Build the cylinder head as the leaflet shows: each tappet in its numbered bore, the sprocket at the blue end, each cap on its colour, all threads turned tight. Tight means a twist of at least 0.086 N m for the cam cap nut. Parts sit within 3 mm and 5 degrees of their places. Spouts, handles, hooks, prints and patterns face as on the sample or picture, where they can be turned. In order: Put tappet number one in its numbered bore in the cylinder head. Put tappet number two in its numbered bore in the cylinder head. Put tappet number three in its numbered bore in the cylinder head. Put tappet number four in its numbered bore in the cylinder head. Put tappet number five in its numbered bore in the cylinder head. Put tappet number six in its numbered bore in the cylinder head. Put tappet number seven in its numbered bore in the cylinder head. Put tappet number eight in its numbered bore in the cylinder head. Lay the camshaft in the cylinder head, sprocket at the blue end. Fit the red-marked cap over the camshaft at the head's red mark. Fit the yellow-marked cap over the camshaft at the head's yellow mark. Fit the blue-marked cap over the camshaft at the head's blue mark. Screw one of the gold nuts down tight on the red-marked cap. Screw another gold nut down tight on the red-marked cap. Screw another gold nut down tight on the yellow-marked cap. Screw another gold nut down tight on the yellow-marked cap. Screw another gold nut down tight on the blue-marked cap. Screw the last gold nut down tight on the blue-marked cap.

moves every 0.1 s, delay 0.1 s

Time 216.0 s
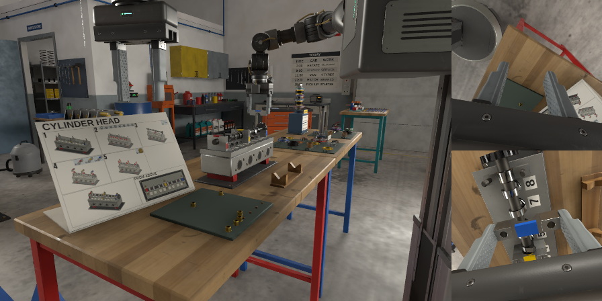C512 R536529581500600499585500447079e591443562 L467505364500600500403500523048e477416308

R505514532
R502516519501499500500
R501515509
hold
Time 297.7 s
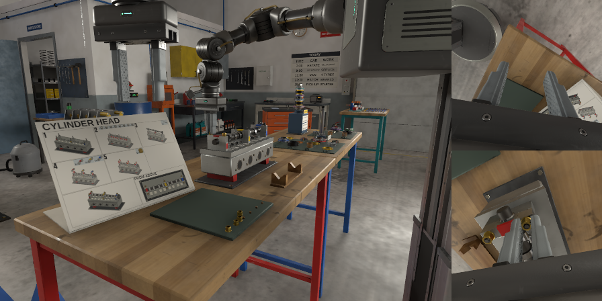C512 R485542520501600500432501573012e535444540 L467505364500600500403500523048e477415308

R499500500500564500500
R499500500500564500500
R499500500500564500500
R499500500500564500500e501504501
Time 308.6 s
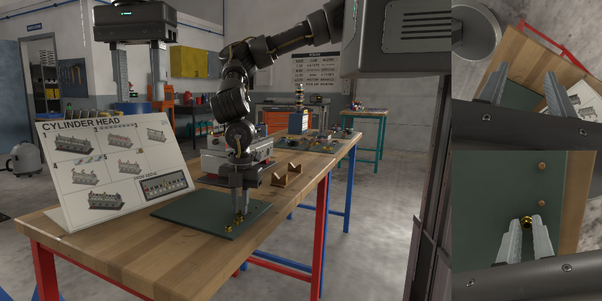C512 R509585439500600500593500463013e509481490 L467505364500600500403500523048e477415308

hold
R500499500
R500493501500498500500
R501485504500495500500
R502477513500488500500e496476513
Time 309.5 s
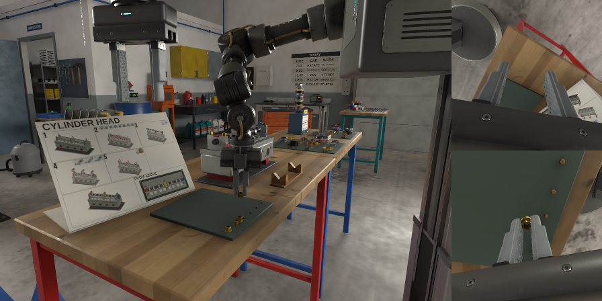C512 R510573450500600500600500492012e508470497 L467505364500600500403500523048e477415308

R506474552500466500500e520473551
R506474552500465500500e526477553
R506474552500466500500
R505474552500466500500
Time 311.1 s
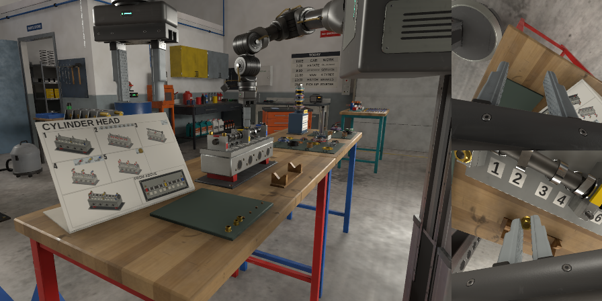C512 R519536531500600499483501599012e565440557 L467505364500600500403500523048e477415308

R505492551501468500500e523496506
R504499538500476500500e516499504
R503504525500483500500
R501509513501489500500
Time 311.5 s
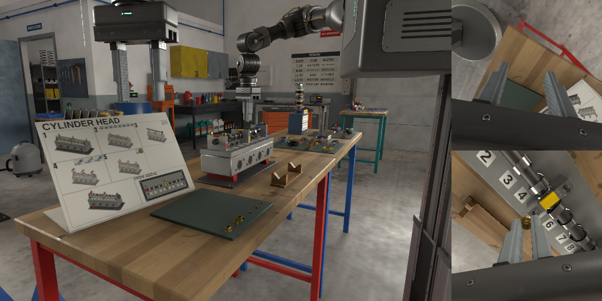C512 R521533548500600499448501586012e575438559 L467505364500600500403500523048e477415308

R500510506501492500500
R500508502501495500500
hold
Re502503501
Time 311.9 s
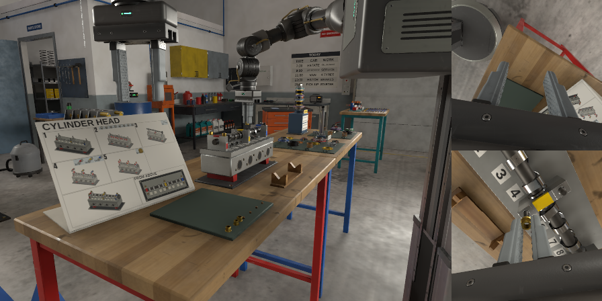C512 R521536551500600500440500580012e575439559 L467505364500600500403500523048e477415308

hold
hold
hold
hold
R499502499
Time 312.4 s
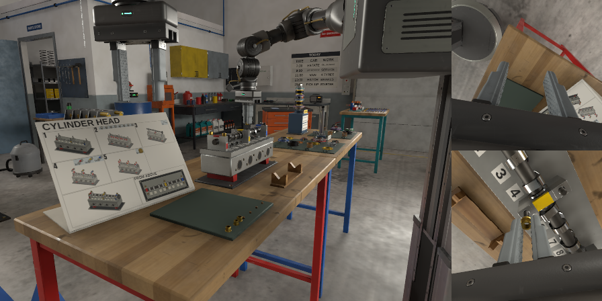C512 R521536551500600500440500580012e575440559 L467505364500600500403500523048e477415308

R499504499
R499505500
R500505500e501509501
R500506500
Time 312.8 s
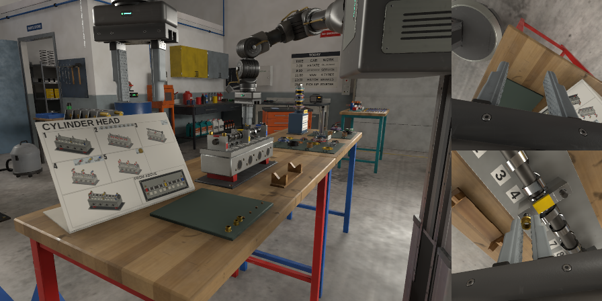C512 R521538551500600500440500580012e574440559 L467505364500600500403500523048e477415308

R501507500
R500506500
R500505500
hold
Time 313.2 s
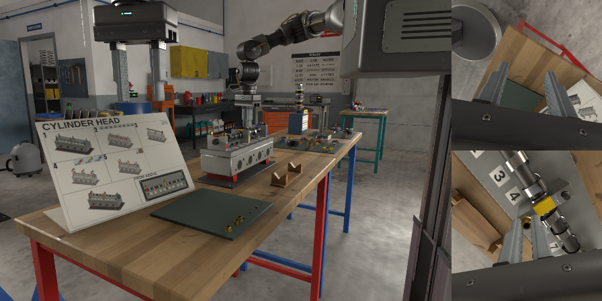C512 R521540550500600500440500580012e574443560 L467505364500600500403500523048e477415308

hold
R500500500
hold
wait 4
R500500500500523500500
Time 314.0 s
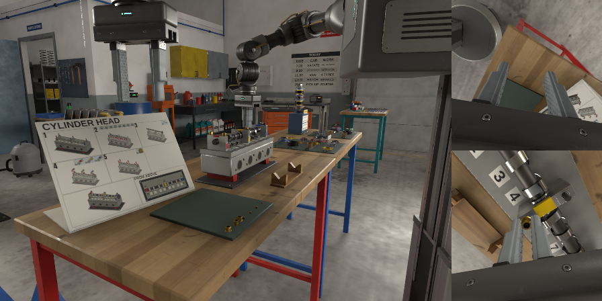C512 R521541550500600500440500580012e574443559 L467505364500600500403500523048e477415308

R500500500500546500500
R500500500500561501500
R500500501500562501500
R500500501500563500500e502503501
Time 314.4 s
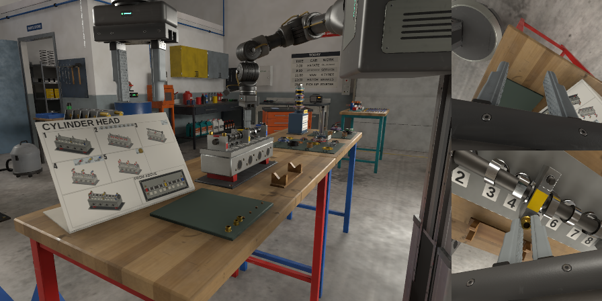C512 R521541550500600500493500600012e575445560 L467505364500600500403500523048e477415308

R500500501500562500500
R500500501500562500500
R500500501500563500500
R500500501500564500500e501501501
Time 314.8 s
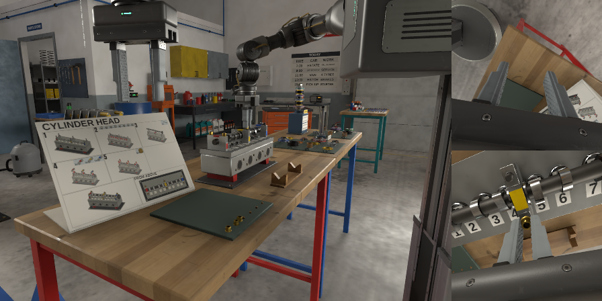C512 R521541550500600500568500573012e575446560 L467505364500600500403500523048e477415308

R500500501500563500500
R500500501500562500500
R500500501500563500500
R500500501500563500500
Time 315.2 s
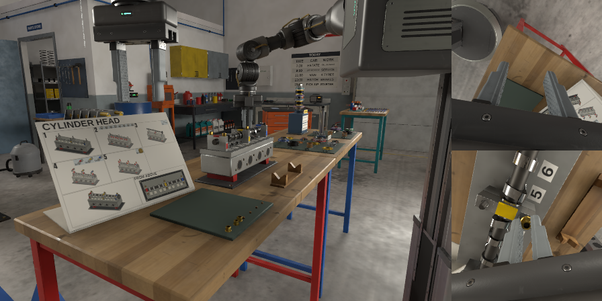C512 R521541550500600500600500499012e576448560 L467505364500600500403500523048e477415308

R500500501500562500500e501501500
R501500501500562500500
R501500501500563500500
R501500501500563500500
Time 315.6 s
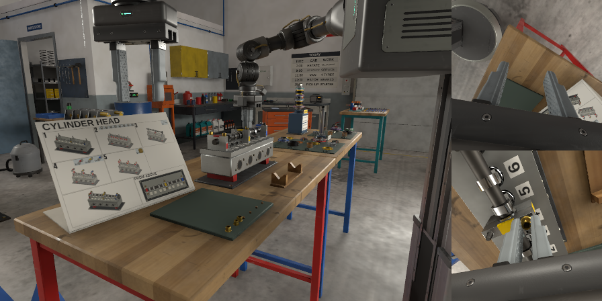C512 R521541550500600500567500426012e576449560 L467505364500600500403500523048e477415308

R501500501500563500500
R501500501500563500500e500502501
R501500501500563500500
R501500501500562500500
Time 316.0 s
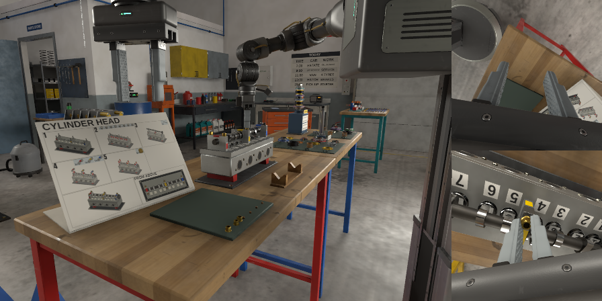C512 R521541550500600500491500400012e577451560 L467505364500600500403500523048e477415308

R501500501499559500500
R501500501499540500500
R501500500500518500500
hold
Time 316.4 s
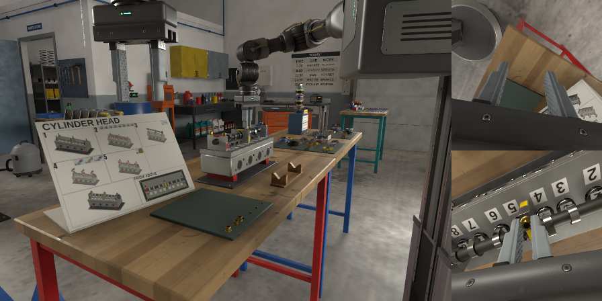C512 R521541550500600500432499426012e577452560 L467505364500600500403500523048e477415308

hold
hold
R501500500500500500510
hold
hold
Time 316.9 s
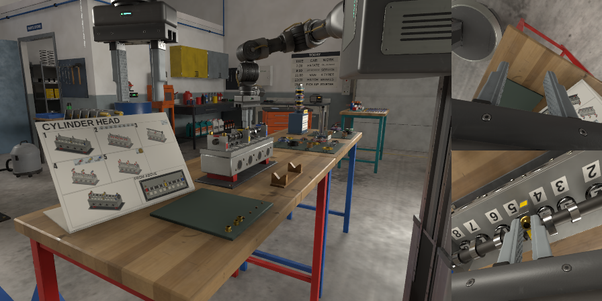C512 R521541550500600500431500427017e577452560 L467505364500600500403500523048e477415308

hold
R499500500500487500500e497495500
R499500500500464500500
R499499500500444500500
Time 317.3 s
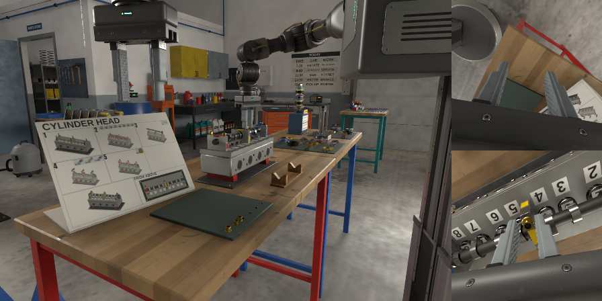C512 R521541550500600500434500425022e577452560 L467505364500600500403500523048e477415308

R501500500500435500500
R501500500500433500500
R501500500500434500500e498495501
R500500500501434500500
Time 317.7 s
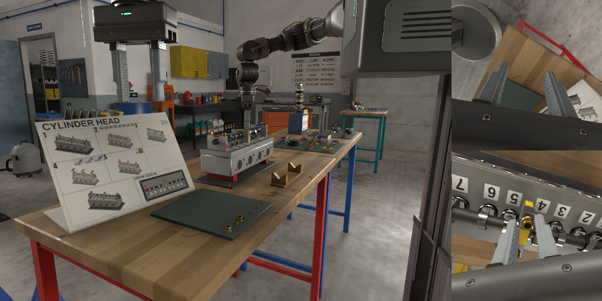C512 R521541551500600500507500400022e577451560 L467505364500600500403500523048e477415308

R499499499501434501500
R500500499500433500500
R500500500500433500500e499495501
R500500501500434500500
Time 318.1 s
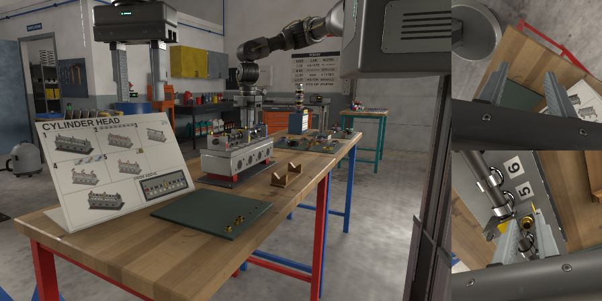C512 R521541550500600500581500441022e576449560 L467505364500600500403500523048e477415308

R500499500500434500500
R500500500500434500500
R500500500500434500500e499494501
R500500500500434501500
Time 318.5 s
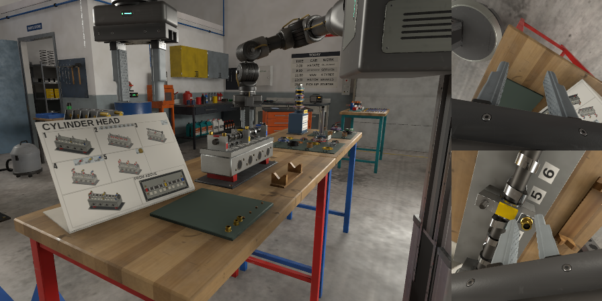C512 R521541551500600500597500524022e575448560 L467505364500600500403500523048e477415308

R500499500500434501500
R501500499500433500500
R501500500500434500500e498496499
R500500500500434500500
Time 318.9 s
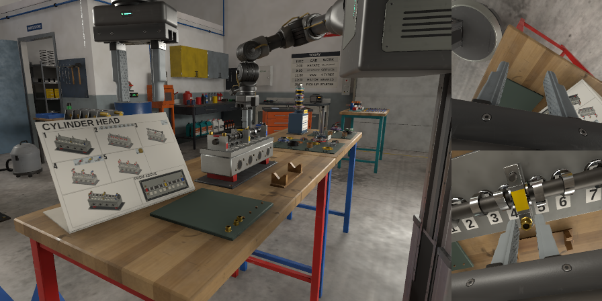C512 R521541551500600500544500590022e575446560 L467505364500600500403500523048e477415308

R500499500500434501500
R499499499500434501500e498495499
R500500500500434500500
R500500500500434500500
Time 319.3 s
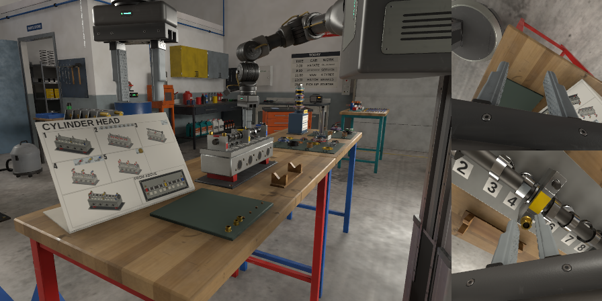C512 R521541550500600500459500591022e575444560 L467505364500600500403500523048e477415308

R500500500500434500500
R500500500500447501500
R500500500500470500500
R501500500500490500500
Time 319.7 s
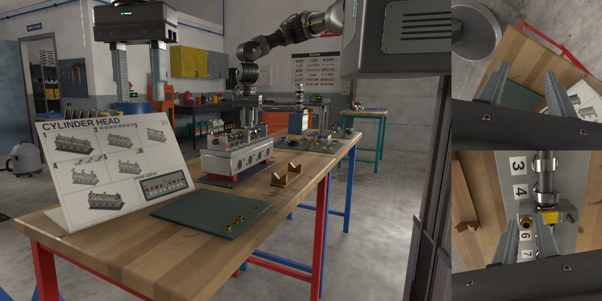C512 R521541551500600500405500532022e574443559 L467505364500600500403500523048e477415308

hold
hold
R500500500500500500478
hold
hold
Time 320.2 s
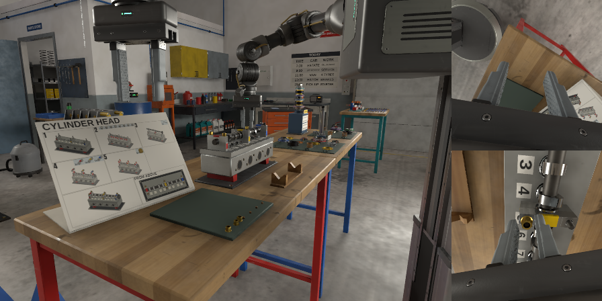C512 R521541551500600500403500523022e574443559 L467505364500600500403500523048e477415308

hold
hold
hold
R500499499500504500500
R500499499500525500500
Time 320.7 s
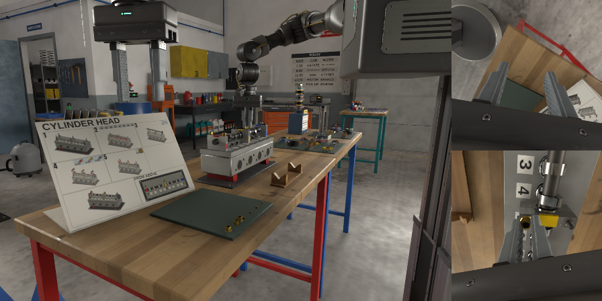C512 R521541551500600500403500523012e574443559 L467505364500600500403500523048e477415308

R500499499500548500500
R500499499500562500500
R500499500500566500500
R500499500500567500500
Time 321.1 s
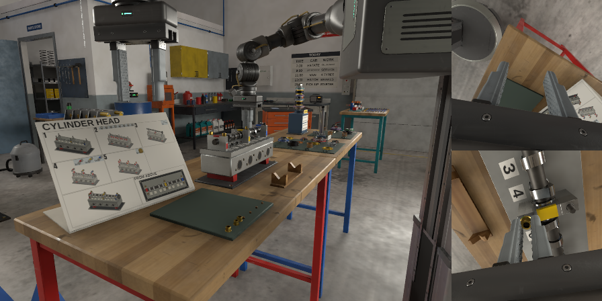C512 R521541551500600500426500567012e575445560 L467505364500600500403500523048e477415308

R500499500500567500500
R499500500500567500500e501502501
R499500500500567500500
R499500501500567500500
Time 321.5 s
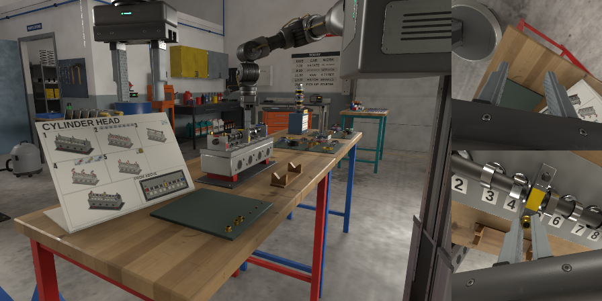C512 R521541550500600500505500600012e576447560 L467505364500600500403500523048e477415308

R499500501500567500500
R499500501500567500500
R500500501500567500500e501502500 Le500501500
R500500502500567500500
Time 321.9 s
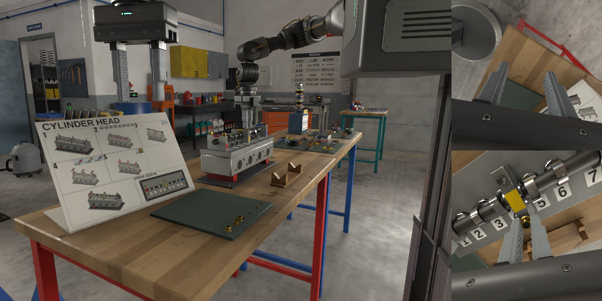C512 R521541550500600500580500560012e576449560 L467505364500600500403500523048e477415308

R500500502500566500500
R500500502500567500500
R500500502500568499500
R501500502500568499500e500502500
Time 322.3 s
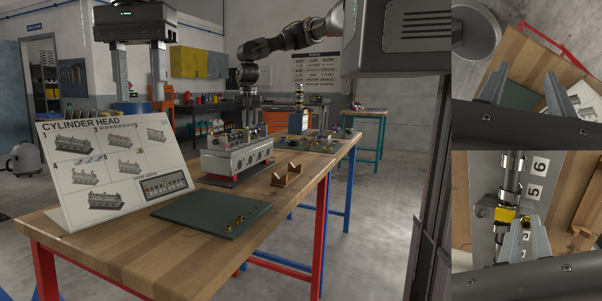C512 R521541550500600500597500478012e577450560 L467505364500600500403500523048e477415308

R501500502500567499500
R501500502500567500500
R501500501500567500500
R501500501500567499500e499502500
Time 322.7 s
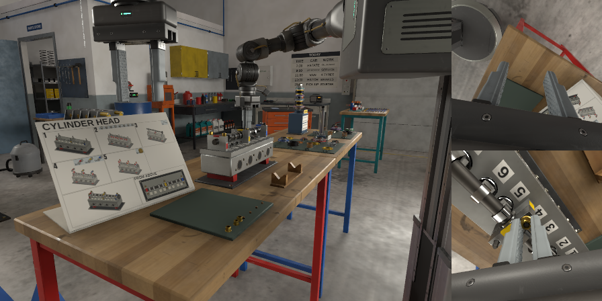C512 R521541550500600499544500410012e577452560 L467505364500600500403500523048e477416308

R502500501500567499500
R502500501500567499500
R502500500500563500500
R502500500500543500500e501500500
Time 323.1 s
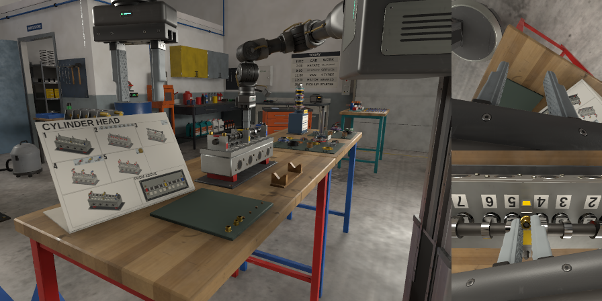C512 R521541550500600500459500409012e577453560 L467505364500600500403500523048e477416308

R501500500500520500500
hold
hold
hold
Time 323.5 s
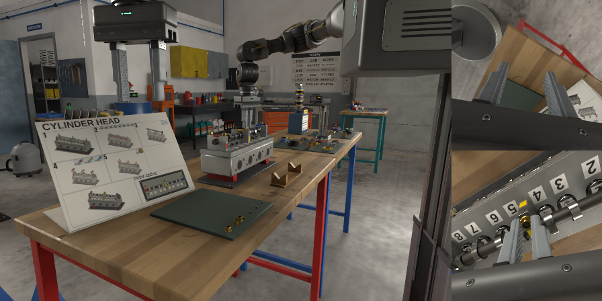C512 R521541551500600500428500431012e577453560 L467505364500600500403500523048e477415308

R501499500500499500510
hold
hold
hold
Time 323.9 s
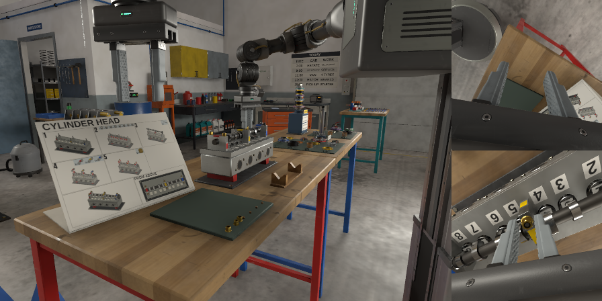C512 R521541551500600500428500430022e577453560 L467505364500600500403500523048e477415308

R500500499500487500500
R500500500500464500500
R500500500500444500500
R500500500500436500500
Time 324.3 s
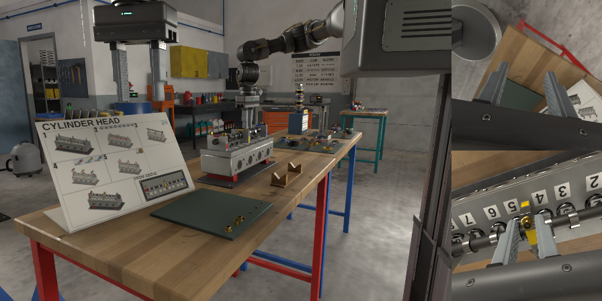C512 R521541551500600500450500413022e577453560 L467505364500600500403500523048e477415308

R500500500500434500500e498496500
R500500500501434500500
R500500500501433500500
R500500499500433500500e497494500
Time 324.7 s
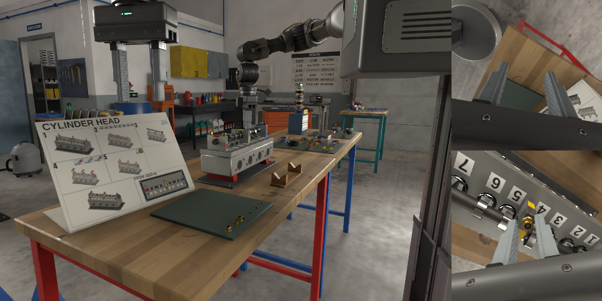C512 R521541551500600500534500406022e577452560 L467505364500600500403500523048e477415308

R500500500500434500500
R500499500500434500500
R500500500500433500500
R500500500500433500500
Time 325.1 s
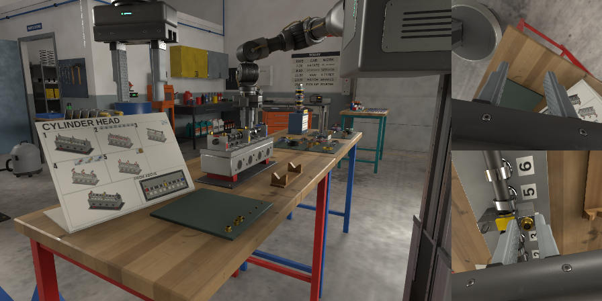C512 R521541551500600500594500466022e576450560 L467505364500600500403500523048e477415308

R500500500500434501500e500495501
R500500499500433501500
R501499499501434500500
R500500500501434500500
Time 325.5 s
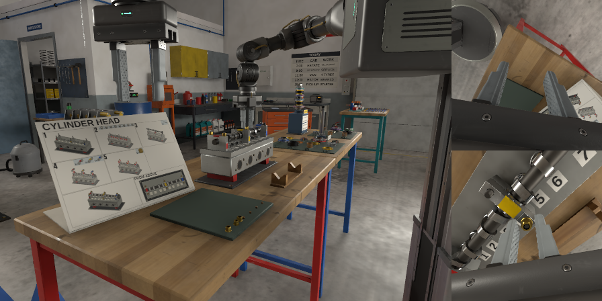C512 R521541550500600499586500550022e576449560 L467505364500600500403500523048e477415308

R500500500500434500500
R500500500500433500500e499494500
R500499500500434500500
R500499500500434500500
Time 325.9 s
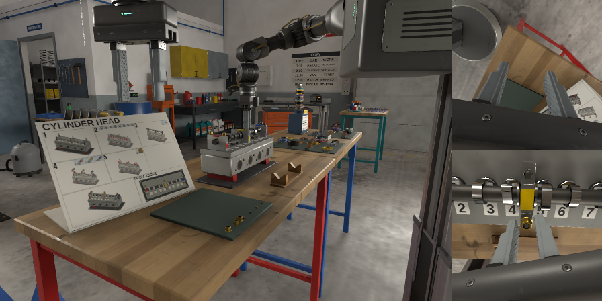C512 R521541550500600500517500599022e575448560 L467505364500600500403500523048e477415308

R500500500500434500500
R500500500500433501500e501495500
R501500500500434500500
R501500500500434500500
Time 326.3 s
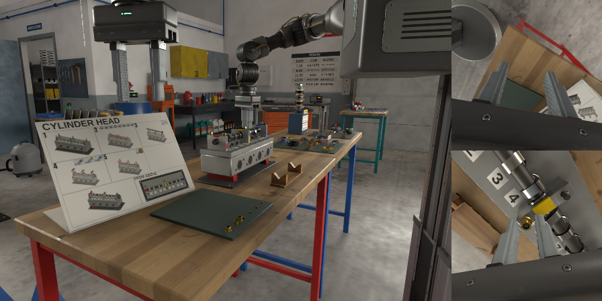C512 R521541551500600500435500576022e575446560 L467505364500600500403500523048e477415308

R500499500500447500500
R500500500500470500500
R500500500500490500500
hold
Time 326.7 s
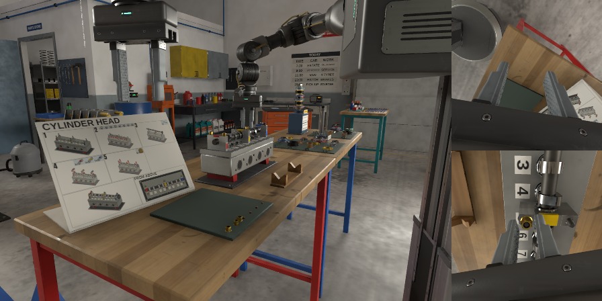C512 R521541551500600500404500528022e575445560 L467505364500600500403500523048e477415308

hold
R500500500500501500478
hold
R500499500500500500500
hold
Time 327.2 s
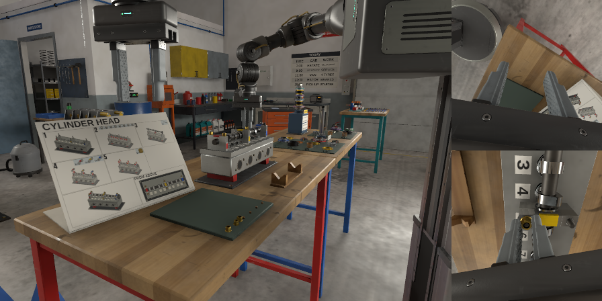C512 R521541551500600500404500528012e575445560 L467505364500600500403500523048e477416308

R500499500500504500500
R500499500500524500500e498498499
R500499500500547500500
R500500500500562500500
